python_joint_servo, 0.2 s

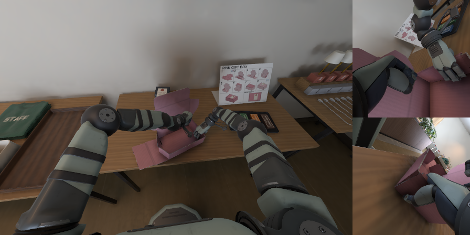R joints 80 21 32 36 -9 -74 -122, 539 -210 819, -3 9 -100, -37 92 9, 5, tips 13 30 104, 18 48 104, 4 49 104, -10 49 102. L joints 101 -5 46 77 10 22 -45, 581 -138 936, 24 -21 -95, -73 60 -32, 0, tips 19 -39 68, 14 -44 106, 5 -36 65, -8 -34 56. Torso joints 788. Base. Camera 130 -10 1518, 64 -7 -76, -11 -99 0
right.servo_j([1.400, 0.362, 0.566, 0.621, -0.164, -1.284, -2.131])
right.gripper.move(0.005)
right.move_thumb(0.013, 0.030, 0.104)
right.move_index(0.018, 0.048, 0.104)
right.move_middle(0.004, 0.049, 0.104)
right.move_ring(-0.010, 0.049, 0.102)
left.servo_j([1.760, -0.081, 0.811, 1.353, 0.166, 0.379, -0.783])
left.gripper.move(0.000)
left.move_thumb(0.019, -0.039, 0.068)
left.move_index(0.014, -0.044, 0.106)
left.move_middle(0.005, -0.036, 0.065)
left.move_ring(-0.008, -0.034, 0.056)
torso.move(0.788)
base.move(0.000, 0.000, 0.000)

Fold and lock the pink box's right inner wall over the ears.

right.servo_j([1.368, 0.354, 0.578, 0.585, -0.159, -1.301, -2.134])
right.gripper.move(0.000)
right.move_thumb(0.014, 0.040, 0.100)
right.move_index(0.017, 0.044, 0.102)
right.move_middle(0.004, 0.047, 0.103)
right.move_ring(-0.010, 0.049, 0.101)
left.servo_j([1.737, -0.106, 0.809, 1.295, 0.166, 0.355, -0.786])
left.move_thumb(0.018, -0.038, 0.068)
left.move_index(0.015, -0.041, 0.105)
left.move_middle(0.005, -0.037, 0.062)
